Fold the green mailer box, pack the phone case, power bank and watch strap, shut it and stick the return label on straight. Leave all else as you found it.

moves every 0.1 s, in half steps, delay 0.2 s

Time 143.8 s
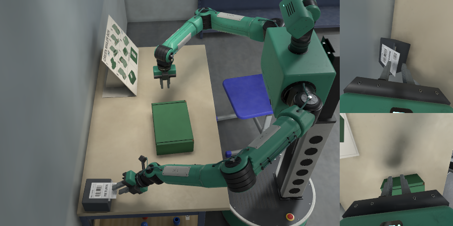C547 R484829599500600500600500510022e539776675 L432842455419559502559581499030e551760420

L497484499
L497494499
L500504500
hold
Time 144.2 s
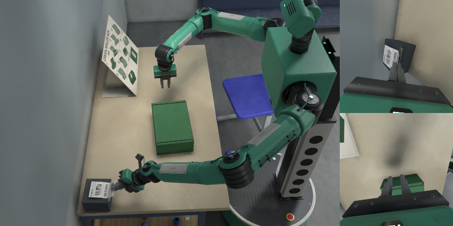C547 R485829599500600500600500510022e539776675 L430839455419558502558581499000e549759423

hold
L503484501
L503464501e500478500
L503446501e507468496
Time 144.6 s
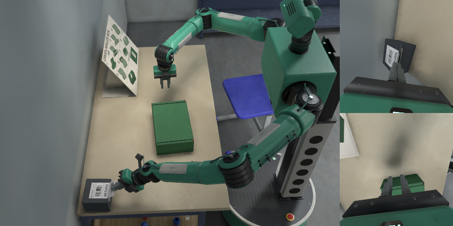C547 R484829599500600500600500510022e539776674 L430838455419558502558581499000e549758423

L508444502e508476493
L514444501e514482487
L522446501
L542452505
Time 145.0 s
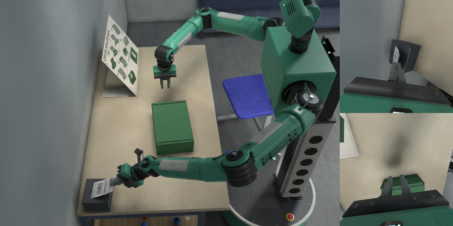C547 R484829599500600500600500510022e539775675 L430828455419559502559581499000e551753421

L563458516
L573472541500498500500
L572486567
L564494590500498500500e491500508
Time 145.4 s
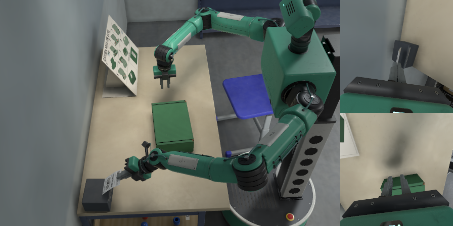C547 R484829599500600500600500510022e539776675 L440819458419559501559581499000e558748414

L558498603500496500500e476504519
L555498609500496500500e467504526
L556500608500496500500e458504536
L556496604500496500500e456504540
